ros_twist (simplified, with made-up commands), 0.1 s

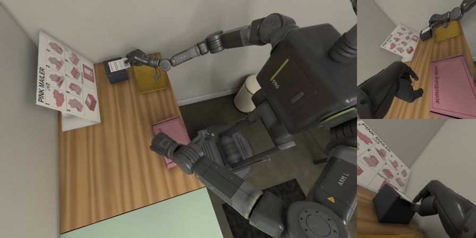R 593 -546 882, 77 -36 -52, 48 -21 85, 0, tips 15 38 125, 16 53 126, 6 43 74, -10 40 66, -22 39 59. L 524 16 969, 7 -11 -99, -54 83 -13, 14, tips 15 -27 124, 15 -67 125, 6 -44 75, -10 -40 66, -22 -39 60. Base. Camera 561 226 1665, -17 -40 -90, -96 29 6

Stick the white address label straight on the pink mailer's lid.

right_twist: {linear: {x: 0.000, y: 0.000, z: 0.000}, angular: {x: 0.00, y: 0.00, z: 0.00}}
right_gripper: {position: 0.000}
right_thumb: {thumb_x: 0.006, thumb_y: 0.044, thumb_z: -0.021}
right_index: {index_x: 0.010, index_y: -0.048, index_z: -0.026}
right_middle: {middle_x: 0.005, middle_y: 0.000, middle_z: -0.015}
right_ring: {ring_x: 0.000, ring_y: 0.000, ring_z: -0.010}
right_little: {little_x: 0.004, little_y: 0.000, little_z: -0.015}
left_twist: {linear: {x: 0.000, y: 0.000, z: 0.000}, angular: {x: 0.00, y: 0.00, z: 0.00}}
left_gripper: {position: 0.014}
left_thumb: {thumb_x: 0.000, thumb_y: 0.000, thumb_z: 0.000}
left_index: {index_x: 0.000, index_y: 0.000, index_z: 0.000}
left_middle: {middle_x: 0.000, middle_y: 0.000, middle_z: 0.000}
left_ring: {ring_x: 0.000, ring_y: 0.000, ring_z: 0.000}
left_little: {little_x: 0.000, little_y: 0.000, little_z: 0.000}
cmd_vel: {linear: {x: 0.000, y: 0.000}, angular: {z: 0.00}}
